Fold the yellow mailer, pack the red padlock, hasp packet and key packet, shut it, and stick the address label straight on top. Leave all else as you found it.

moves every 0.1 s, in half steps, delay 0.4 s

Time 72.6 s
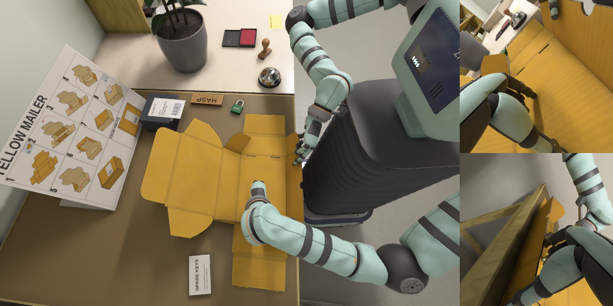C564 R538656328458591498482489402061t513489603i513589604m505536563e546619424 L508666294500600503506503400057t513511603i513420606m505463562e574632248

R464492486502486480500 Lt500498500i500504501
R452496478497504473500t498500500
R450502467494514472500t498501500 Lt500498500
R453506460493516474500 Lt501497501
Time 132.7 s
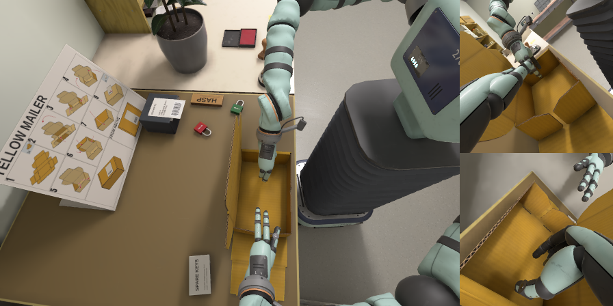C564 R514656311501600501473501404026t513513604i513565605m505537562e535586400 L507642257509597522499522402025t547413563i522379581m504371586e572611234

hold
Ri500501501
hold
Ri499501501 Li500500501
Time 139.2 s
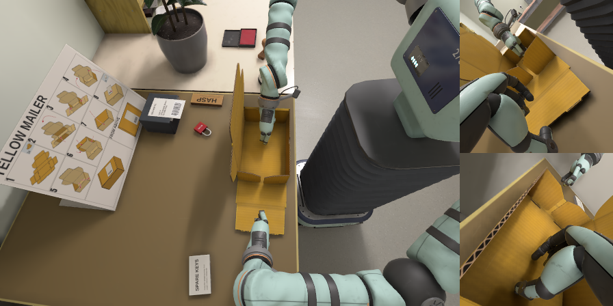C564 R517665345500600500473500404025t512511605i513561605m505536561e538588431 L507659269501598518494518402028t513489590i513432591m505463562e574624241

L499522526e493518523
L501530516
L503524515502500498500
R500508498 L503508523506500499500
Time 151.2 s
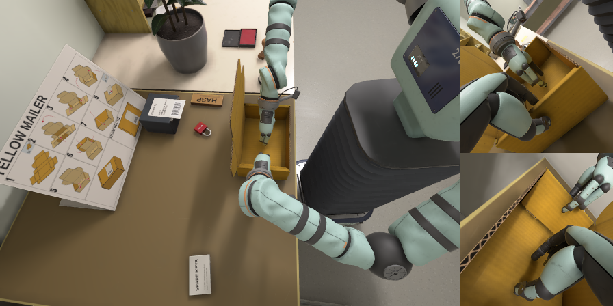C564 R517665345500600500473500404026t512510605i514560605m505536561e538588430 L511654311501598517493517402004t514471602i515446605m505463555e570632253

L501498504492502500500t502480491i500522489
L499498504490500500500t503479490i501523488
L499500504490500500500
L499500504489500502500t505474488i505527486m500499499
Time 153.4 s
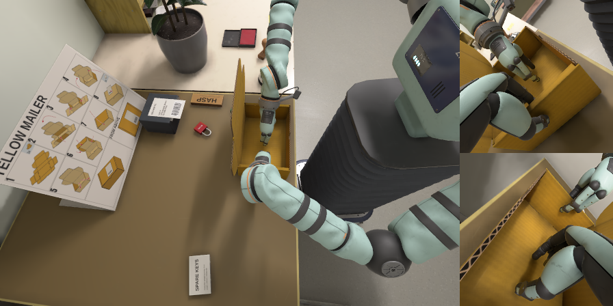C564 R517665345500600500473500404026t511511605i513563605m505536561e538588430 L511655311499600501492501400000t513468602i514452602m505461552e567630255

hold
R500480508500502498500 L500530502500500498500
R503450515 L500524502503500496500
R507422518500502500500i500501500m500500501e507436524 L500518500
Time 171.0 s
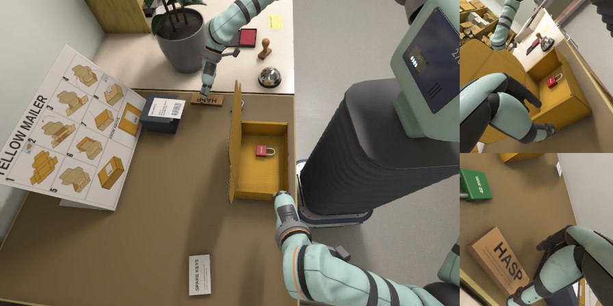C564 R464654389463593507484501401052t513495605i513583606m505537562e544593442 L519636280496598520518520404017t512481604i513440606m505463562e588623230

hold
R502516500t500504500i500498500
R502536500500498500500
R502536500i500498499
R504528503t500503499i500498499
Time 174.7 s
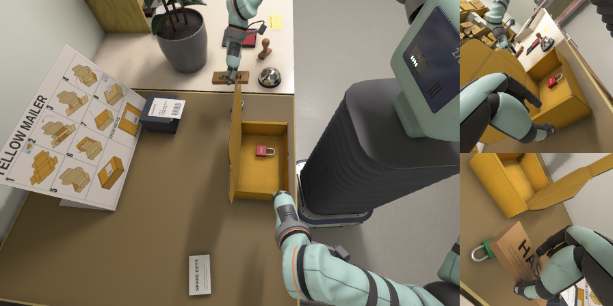C564 R491638388476597504486501401027t513511605i513564605m505538553e554576458 L519636280496598520518520404017t512481604i513440606m505463562e588623231

R547500410
R519502400
R502500394498500498500
R494500392498500498500
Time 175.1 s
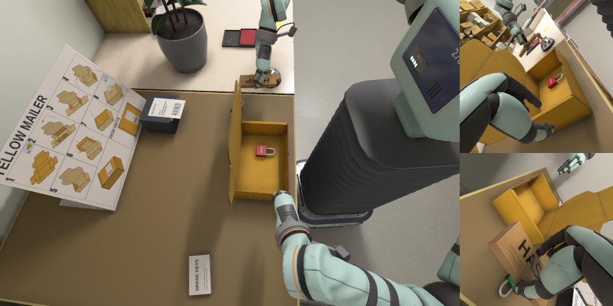C564 R513638381477597504486501401027t513511605i513564605m505538553e559570462 L519636280496598520518520404017t512481604i513440606m505463562e587623230

R491500394498498498500
R491498396498498498500
R491500396
R491500396498500500500
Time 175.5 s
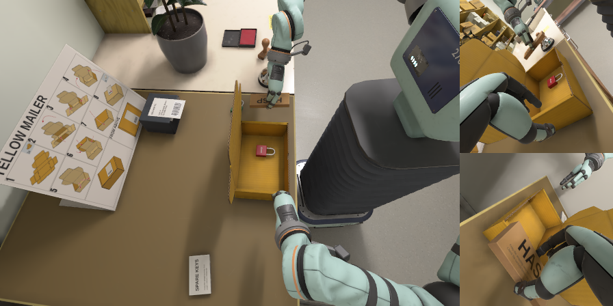C564 R518639360479598504487501401027t513511605i513564605m505538553e547572449 L519636280496598520518520404017t512481604i513440606m505463562e587623231

R489500396498500498500
R489500396
R492498402498498500500
R496496442
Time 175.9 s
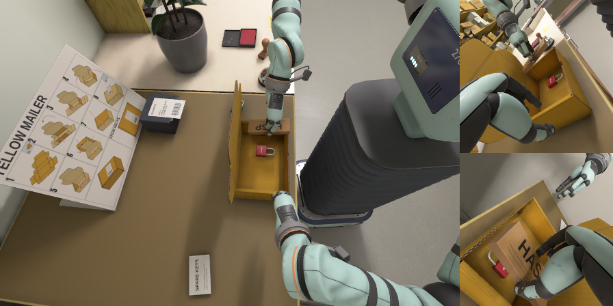C564 R516640337481598503488501401027t513511605i513564605m505538553e537575428 L519636280496598520518520404017t512481604i513440606m505463562e587623230

R499496484
hold
hold
hold
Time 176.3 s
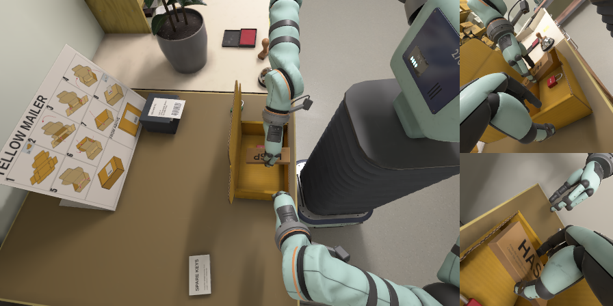C564 R514640314483599504489502401027t513511605i513564605m505538553e534578406 L519636279496598520518520404017t512481604i513440606m505463562e587623231

hold
R492516500
R483538503e501526494
R489558506
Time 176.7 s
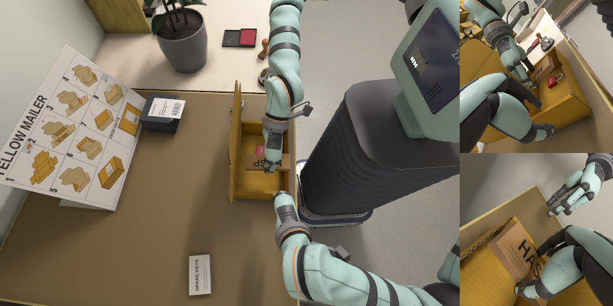C564 R514640312483598503489501401027t513511605i513564605m505538553e534578404 L519636280496598520518520404017t512481604i513440606m505463562e587623231

R495568505
R499568504
R504562503
R504546503
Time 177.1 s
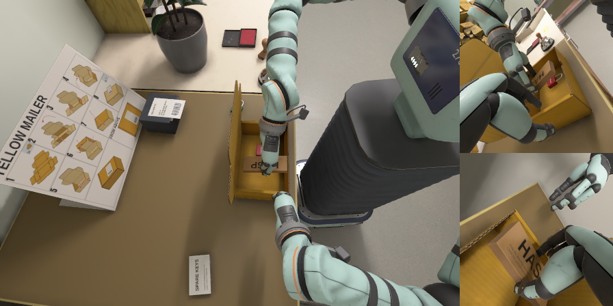C564 R511645311483598503489501401027t513511605i513564605m505538553e534581403 L519636279496598520518521404017t512481604i513440606m505463562e588623231

R504526503
R502510502
hold
hold
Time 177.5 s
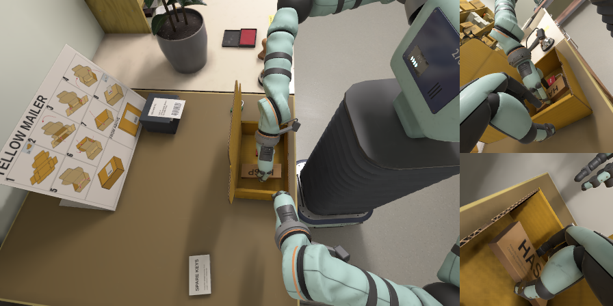C564 R510660312483599503489501401027t513511605i513564605m505538553e535591401 L519636280496598520518520404017t512481604i513440606m505463562e588623231

R504496503
Rt501509499i501491499 L500498500500496500500t500503500i499498500
Rt500503500i500497500 L486498487494486499500t500508500i499492500
Rt500499500i500501500 L471498474490474498500t500513500i500487500
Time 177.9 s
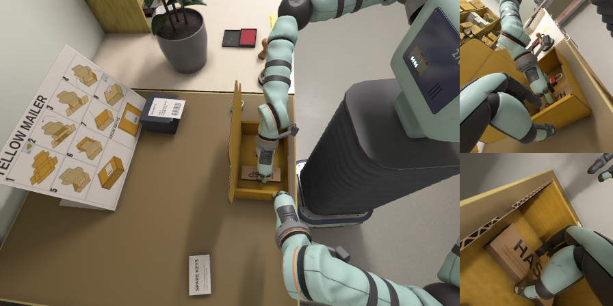C564 R510664312483598503489501401027t513511605i513564605m505538553e536594400 L519636280496598520518521404017t512481604i513440606m505463562e588623231

Rt500499500i500501500 L464500468488468500500t500517500i500484500e491498502
R502490500t500498500i500501500 L464500468486468499500t500518500i500483499e491498504
R502456502t500498500i500502500 L464500468486468499500t500514500i500487499
R504418503t500494500i500506500m500500501 L462500468486466499500
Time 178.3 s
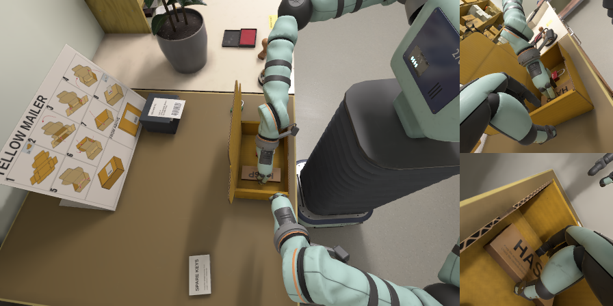C564 R510664312483598503489501401028t512511605i512565605m505538553e536594400 L516636277496598517525518405025t512486604i512435606m505463562e587622230

R508402502t500494500i500509500m500499504 L461500471488466500500
R516404503m500498506e496434511 L458498475490466500500
R534422513498502500500t500498500m500499506e498438520 L455498479490466500500
R549444529496504497500m500500505 L453498482492466500500
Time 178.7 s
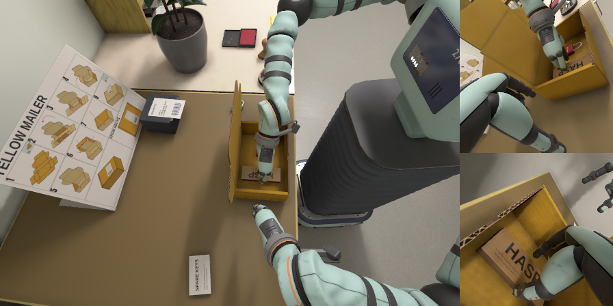C564 R510658312483598503489501401032t512508605i512567605m505538553e535592401 L507637269494600507548509413055t512506604i512415605m505463562e586621230

R542466556493508494500 L451498488494466501500
R524484581489510494500m500500502 L449498491496466499500
R515494593487510493500 L446496495496464499500
R515498595487510493500 L445496497498464502500
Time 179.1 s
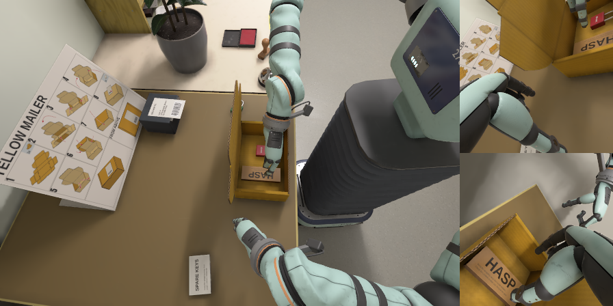C564 R515640313483598502488500401040t512503605i512575605m505536559e534578405 L498638263495600498569502427056t512507604i512414605m505463563e582619231

R515498593489510492500 L448498493500466502500
R516496591489512492500 L451500488500466502500
R514496591489512494500 L457502479498464502500
R516496591489510494500 L463504474498464502500
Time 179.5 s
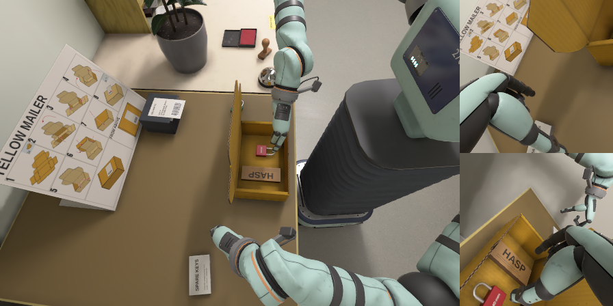C564 R520637330486599494480492402041t512503605i512575605m505536562e536575423 L486638260497600494585499448056t512508604i512414605m505463563e574617235

R516496591489510494500 L466506466500464502500
R513498584489510494500 L469510461500466502500
R509498553 L472516455498466502500
R505498517498502498500 L475524454500466502500
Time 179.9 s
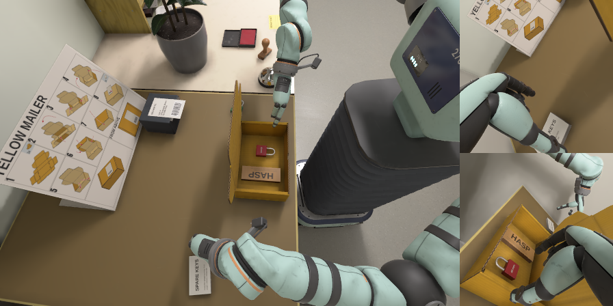C564 R523636349490599487472484405041t512503605i512575605m505536562e544577445 L475639256499600493596499472056t512508604i512414605m505463563e568615240

L483554464500476500500
L490574480500486500500
L498552491
L502516498498498502500
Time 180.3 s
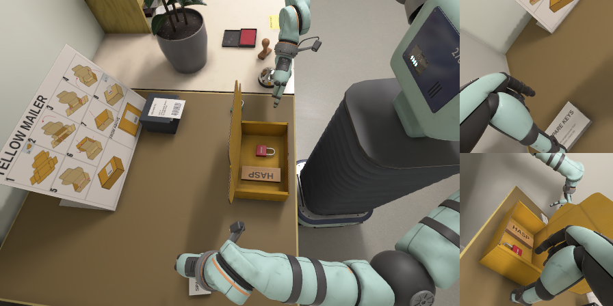C564 R526636364493598481466480408041t512503605i512575605m505536562e556576460 L468643247500600493600500498056t512508604i512414605m505463563e563613243

hold
hold
hold
R502498500
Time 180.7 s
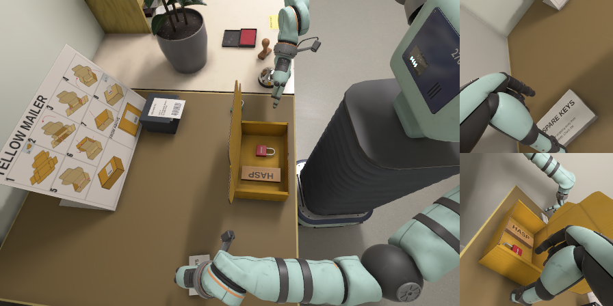C564 R525636363493598481466480408041t512503605i512575605m505536562e556575460 L466655243501600494600499508056t512508604i512414605m505463563e562616247

L500508500t500493501i500505501
L496526497
L496534497t500495500i500505500
L500530498t500497500i500503500
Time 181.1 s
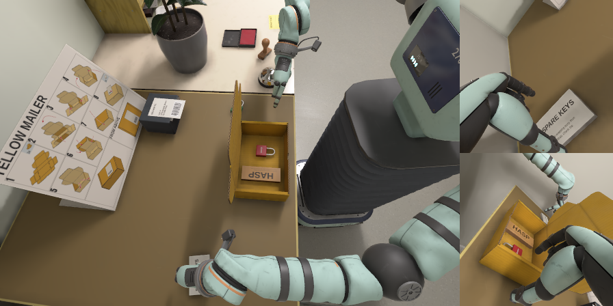C564 R526636363493598481466480408041t512503605i512575605m505536562e556575460 L466654243501600493600500508056t512508604i512414605m505463563e562616247

L502526500t500497500i500503500
L504522503t500497500i500504500
L504516501t500497500
Lt500502500i500503500
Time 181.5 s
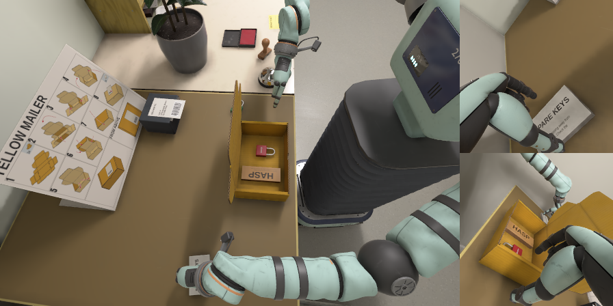C564 R525636363493598481466480408041t512503605i512575605m505536562e556575460 L465661242501600493600500508046t512501605i513420606m505463563e561617248

Li500503500
Li500504500
Lt500501500
Lt500501500i500504500
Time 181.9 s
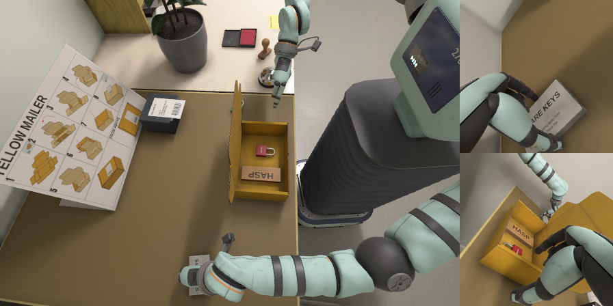C564 R526636363493598481466480408041t512503605i512575605m505536562e556575460 L465665242501600493600500508042t512498605i513424606m505463563e561618250

Lt500501500i500504500
Lt500501500i500504500
Lt500501500i500504500
Li500505500
Lt500501500i500505500
Li500505500
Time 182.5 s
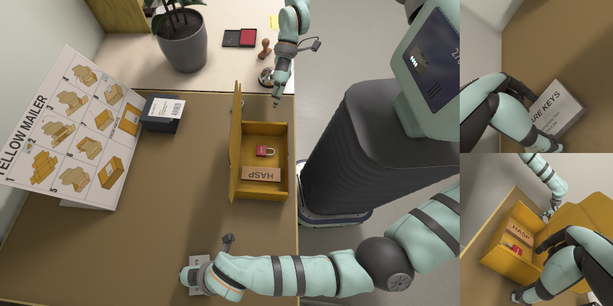C564 R525636363493598481466480408041t512503605i512575605m505536562e556575460 L465666242501600493600500508042t512502605i513430606m505463563e561618250

Lt500499500i500502499
Lt501493501i501506499m500500499
Lt501488501i501509498m500500497
Lt501487501i501511498
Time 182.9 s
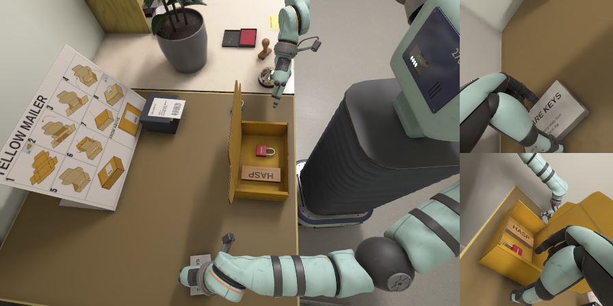C564 R525636363493598481466480408041t512503605i512575605m505536562e556575460 L465666242501600493600500508041t512503605i513435606m505463563e561618250

Lt500488501i501511498m500500497
Li501512498m500500497
L504494501
Lm500500497
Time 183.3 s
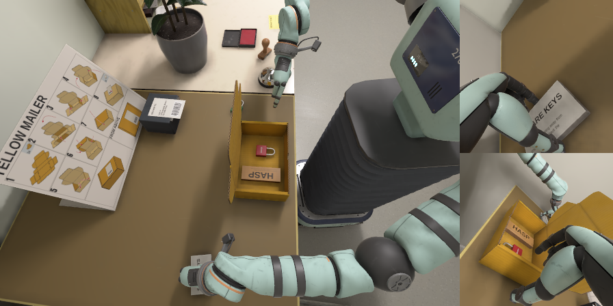C564 R525636363493598481466480408041t512503605i512575605m505536562e556575460 L465666242501600493600500508040t512502605i513437605m505463562e561618250

L504496501
hold
L504492503i501511498m500500498
L502470502
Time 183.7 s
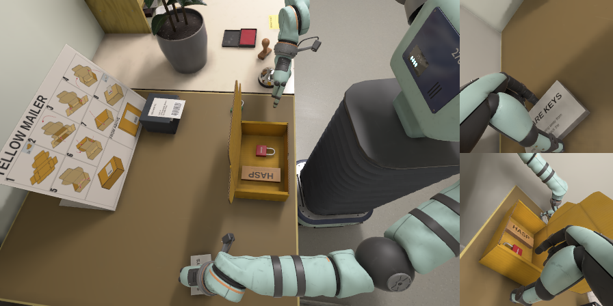C564 R525636363493598481466480408041t512503605i512575605m505536562e556575460 L465665242501600493600500508038t513501605i513437605m505463558e561618250

L502444500
L504416501m500499498
L505400503
L513402517500508500500
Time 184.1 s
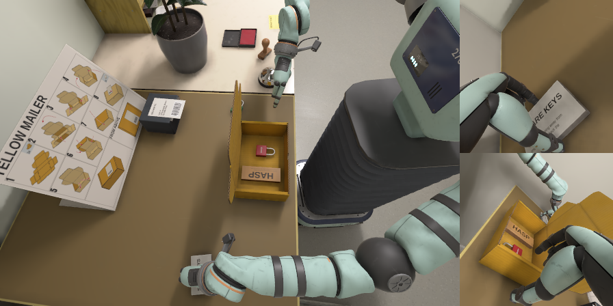C564 R525636363493598481466480408041t512503605i512575605m505536562e556575460 L465665242501600493600500508038t513501605i513437605m505463555e562618249

L524418534500516500500
L535450550502526500500
L543480558500534498500
L552494554500536498500
